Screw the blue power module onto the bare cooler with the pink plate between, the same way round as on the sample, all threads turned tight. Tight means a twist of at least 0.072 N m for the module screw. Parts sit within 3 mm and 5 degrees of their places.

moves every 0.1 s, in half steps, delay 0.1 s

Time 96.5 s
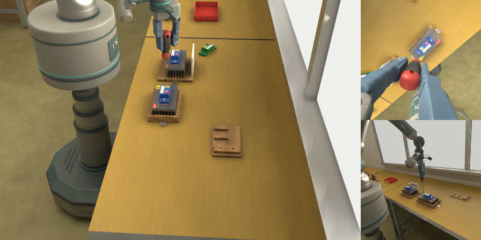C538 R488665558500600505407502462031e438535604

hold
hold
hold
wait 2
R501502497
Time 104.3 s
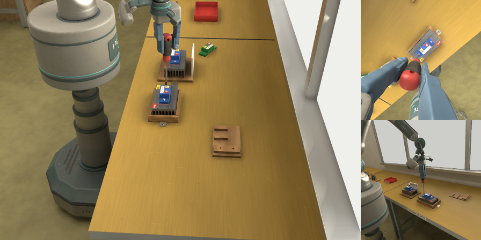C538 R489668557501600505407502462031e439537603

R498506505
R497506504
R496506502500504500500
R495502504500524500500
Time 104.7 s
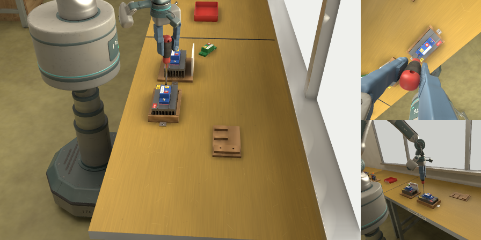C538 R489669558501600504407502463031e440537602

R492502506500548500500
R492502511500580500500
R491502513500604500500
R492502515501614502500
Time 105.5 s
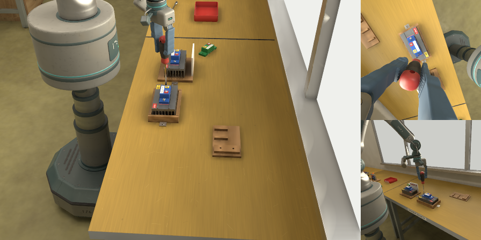C538 R487669562504600500440503580031e437535605

R505502515502616499500
R508502512502616499500
R511502510502616499500
R513502505502618499500
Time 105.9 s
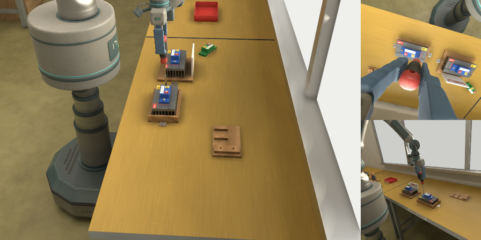C538 R489669564503600497523503597031e438534608

R512502503501616497500
R513502499499616498500
R512502497497616499500
R509502491497616499500
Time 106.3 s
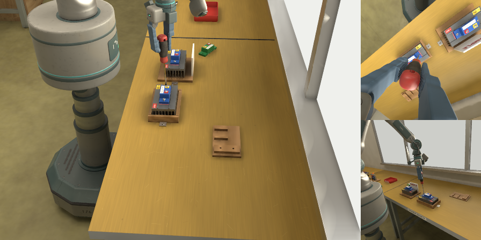C538 R492669564499600497589502545031e441535607

R506502489497616499500
R503502488497618499500
R500502487496618500500
R496502486496616502500
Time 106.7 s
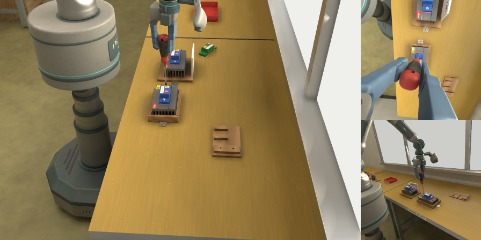C538 R494669561497600499592502461031e443537605

R493502486496612502500
R493502490496592502500
R493500494496566502500
R495494498498536501500
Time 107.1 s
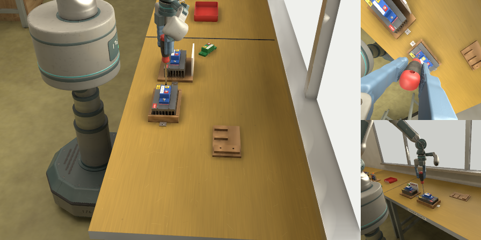C538 R493669559497600501541502409031e444538603

R496488500498510501500
R497486504498478501500
R500490509499450503500
R501492513500420500500
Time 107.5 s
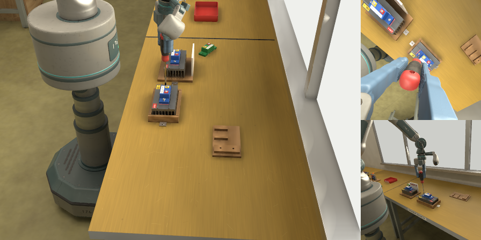C538 R493668559496600500544502410031e443538604

R501494515500398500500
R495494518502388499500
R495492518502386499500
R492492515502386499500
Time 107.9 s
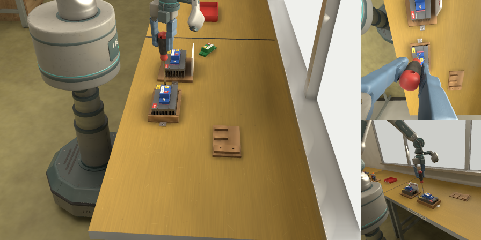C538 R493667562497600497594502465031e442536606

R489494514502386499500
R485494511502386499500
R486494509502386499500
R486494507502386499500
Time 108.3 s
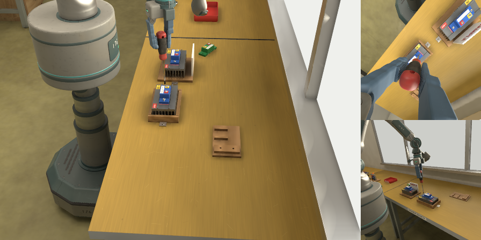C538 R491666564500600496587502549031e439534609

R484494503500384500500
R485494501500384500500
R487496500500384500500
R489496494500386500500
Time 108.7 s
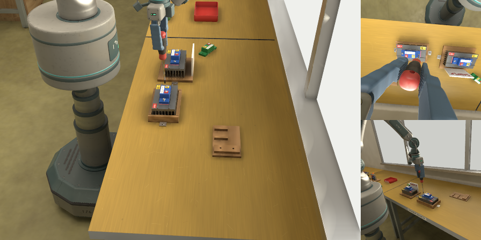C538 R488666564504600497519502598031e436533610

R488496493500386500500
R492496493501384502500
R494496492501384502500
R498496490500384500500
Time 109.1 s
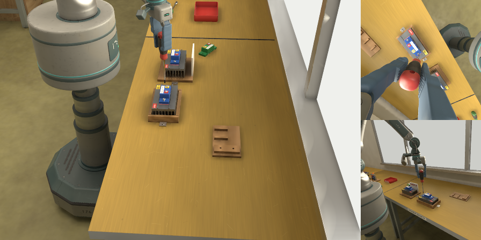C538 R486666562504600501438502578031e435533608

R500496491499384498500
R505496491499384498500
R506496493500390500500
R506496493500410500500
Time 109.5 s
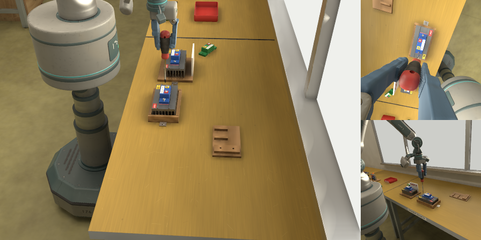C538 R487665560502600504400502503031e436534605

R504498498500434500500
R501496502497464499500
R499496503
R498496501499498498500
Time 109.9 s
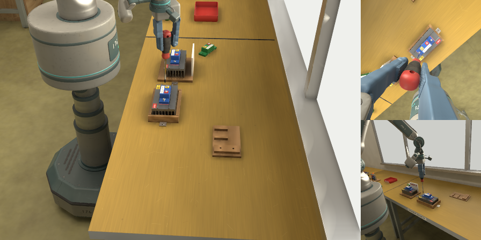C538 R488665559500600504407502463031e438535604

R498498501
hold
hold
R499496503500500500500
hold
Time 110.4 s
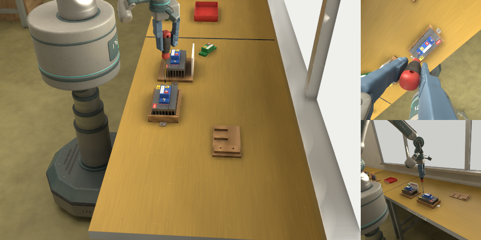C538 R488665559501600504407502462031e438535604

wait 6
R501502497
R504508494
R502510495
R498510501
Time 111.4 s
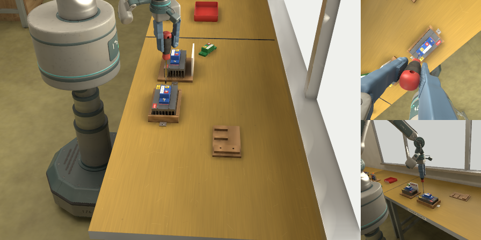C538 R489667558501600504407502462031e439536603

R495508504
R496506506
R499504503
R499504503500504500500
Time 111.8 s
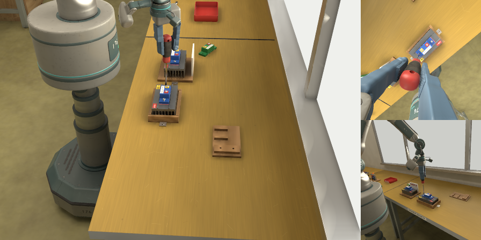C538 R489669558501600504407502462031e440537602

R495504504501524502500
R492502506500548500500
R489502510500580500500
R488502512501604502500
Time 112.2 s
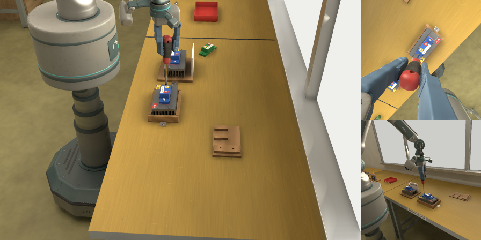C538 R488669558502600504402502479031e439537602

R492502515501614502500
R492502517501616502500
R495502518501616502500
R500502518503616501500
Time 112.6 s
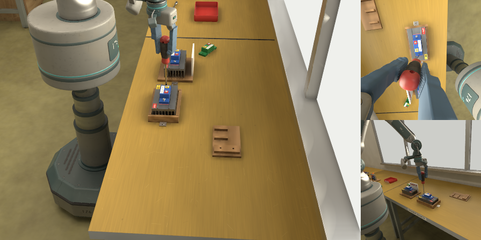C538 R487669560504600501418503557031e437535605

R501502517503616501500
R505502515502616499500
R507502514502616499500
R510502511502616499500
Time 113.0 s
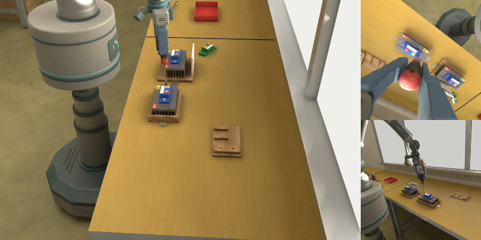C538 R488670563504600497491503600031e437534607

R512502507502616499500
R512502503502616499500
R513502499501616497500
R512502497499618498500
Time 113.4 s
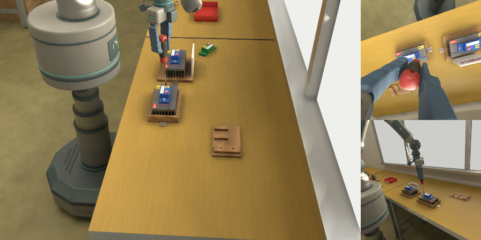C538 R491670564500600496570503572031e440535608

R510502493499618498500
R507502490497616499500
R503502488497616499500
R500502487496616500500
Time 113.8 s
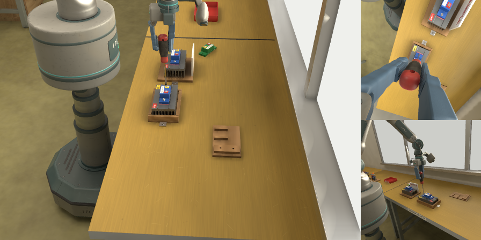C538 R493670563498600498600502493031e443537606

R496502486496616502500
R494502487496612502500
R491502491499592503500
R491500495499568503500
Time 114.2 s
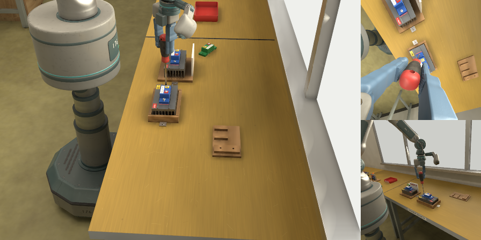C538 R494670560497600500560502420031e444538604

R493494499497538504500
R494486501497508504500
R497486504499478503500
R500490509500450500500
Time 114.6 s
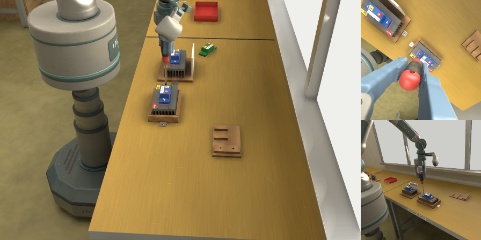C538 R493669559496600501533502406031e443538603

R500494513500420500500
R499492516501398497500
R497492517501388497500
R494492516502386499500
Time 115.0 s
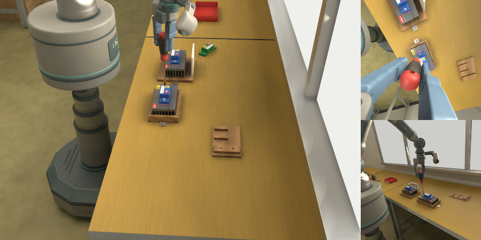C538 R493668561496600498578502437031e442537606

R492494515502386499500
R489494514502386499500
R485494511502386499500
R486494509500386500500
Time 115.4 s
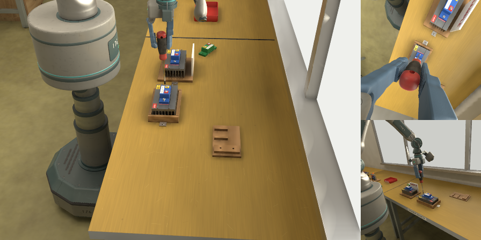C538 R491667564499600496598502518031e440535609

R486494507500384500500
R486494502500384500500
R485494501502386499500
R486496498502386499500
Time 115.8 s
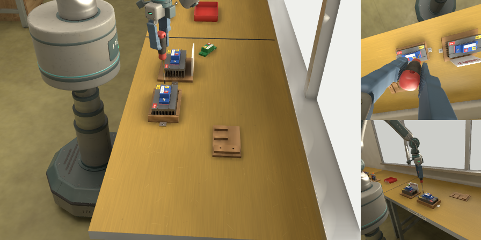C538 R489666564503600496550502587031e436533610

R489496494500384500500
R490496493500384500500
R494496492500384500500
R495496489498384501500
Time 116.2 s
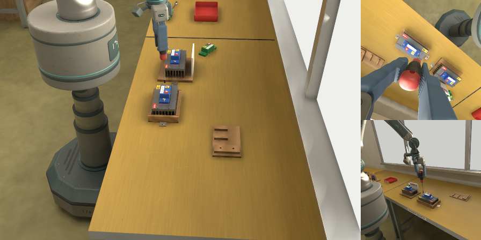C538 R487666563505600500466502594031e435533608

R498496490498384501500
R501496493500384500500
R505496491500386500500
R506498493500390500500
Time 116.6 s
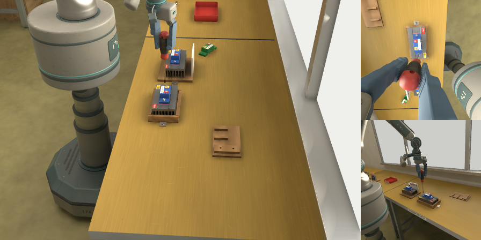C538 R487665561503600503406502534031e436534606

R506498495499408498500
R504496500499434498500
R501494502497466499500
R499496503498488501500
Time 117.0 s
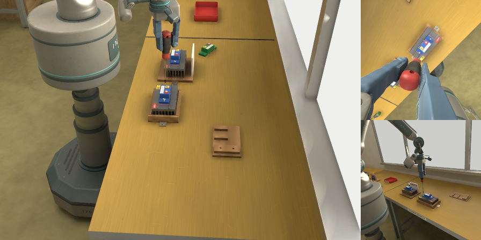C538 R488666559501600505406502467031e438535604

R498498501500498500500
hold
hold
hold
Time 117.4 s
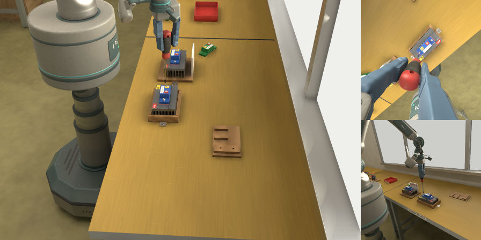C538 R488666559500600504407502462031e438535604

hold
R499496503500498500500
hold
hold
hold
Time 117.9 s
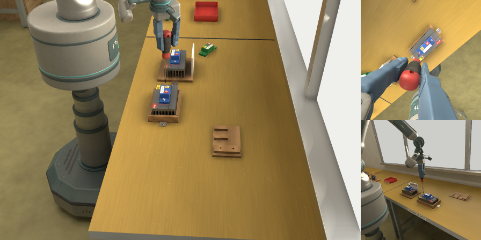C538 R488665559500600504408502462031e438535604

R501504497
R504510494
R502510495
R500508500
R497506504
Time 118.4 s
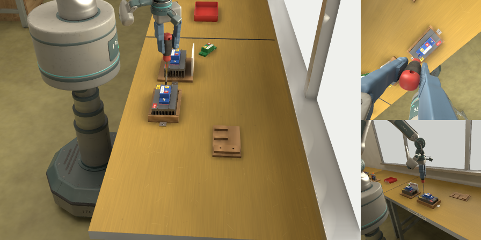C538 R489668558500600505408502462031e439537603

R496508506
R497506504
R499504503500504500500
R495502504500524500500
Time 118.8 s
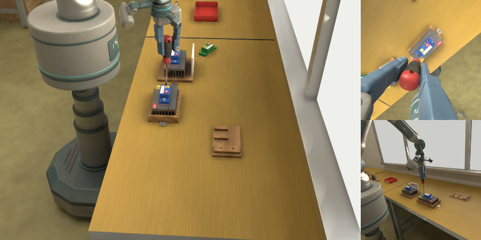C538 R489670558500600504408502462031e440537602

R494502505500550500500
R491502509500580500500
R490504511500604500500
R492504515500614500500
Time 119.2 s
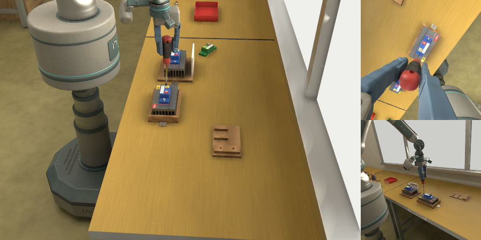C538 R488670559502600504400502496031e439537603

R494504516500616500500
R497502517501616502500
R499502516503618501500
R503502516502616499500
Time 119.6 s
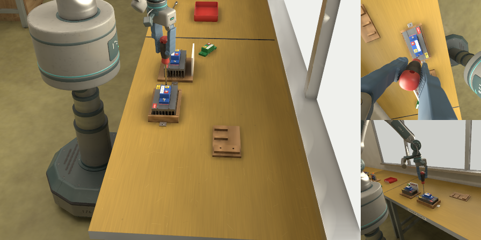C538 R487670561504600500432503573031e438535605

R505502515502616499500
R508502512502616499500
R510502511502616499500
R510502507501616497500
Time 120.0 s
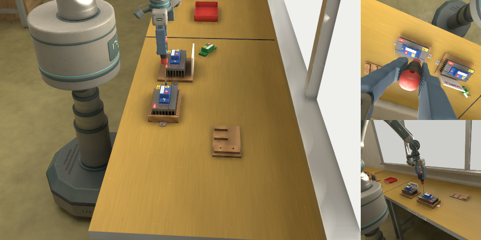C538 R489670564503600496512503599031e438534608

R511502504501616497500
R511502499501616497500
R512502497499618498500
R511502495499618498500
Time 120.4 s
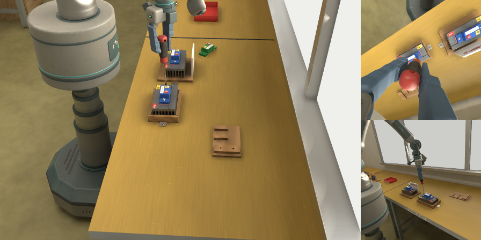C538 R491670564500600496584503555031e441535608

R507502492499616498500
R504502489497616499500
R501502488497616499500
R499502487497616499500
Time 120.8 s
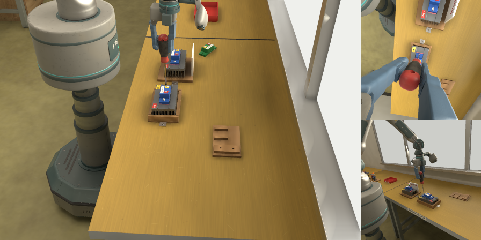C538 R494670562497600498596503471031e443537605

R494502487497612499500
R493502490498594501500
R493500494496568502500
R495494498496536502500
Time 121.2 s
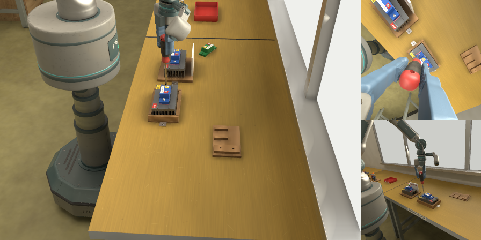C538 R493670559497600501546503411031e444539603

R496488500498508501500
R497486504498478501500
R499490507498450501500
R500492513500420500500
